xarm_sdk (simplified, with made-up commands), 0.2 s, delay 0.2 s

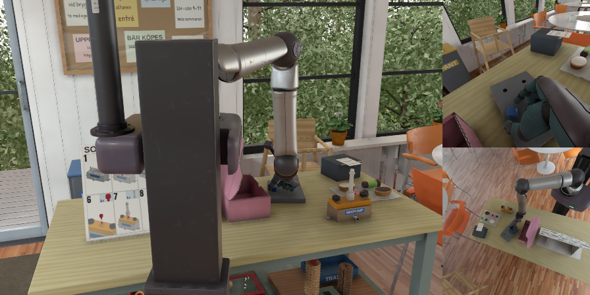R 531 -219 41, 46 45 -77, 70 -71 0, 22, tips 15 21 124, 15 72 125, 6 43 74, -10 40 66, -21 39 59. Base. Camera -823 -139 589, 96 8 -28, 8 -100 -2
arm.set_servo_cartesian([531.3, -218.9, 40.5, 180.0, -39.9, 44.9])
arm.set_gripper_position(191)
arm.move_thumb(15.1, 21.1, 124.2)
arm.move_index(15.1, 72.0, 125.4)
arm.move_middle(6.3, 43.5, 74.4)
arm.move_ring(-9.7, 40.0, 66.1)
arm.move_little(-20.9, 39.4, 59.2)
base.move(0.0, 0.0, 0.0)

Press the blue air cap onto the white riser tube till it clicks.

arm.set_servo_cartesian([532.5, -217.2, 35.7, 180.0, -39.9, 44.8])
arm.set_gripper_position(183)
arm.move_thumb(15.2, 23.6, 124.2)
arm.move_index(15.1, 69.4, 125.3)
arm.move_middle(6.1, 44.0, 74.1)
arm.move_ring(-9.7, 40.2, 65.4)
arm.move_little(-21.4, 39.3, 58.6)
base.move(-0.1, 0.0, 0.0)
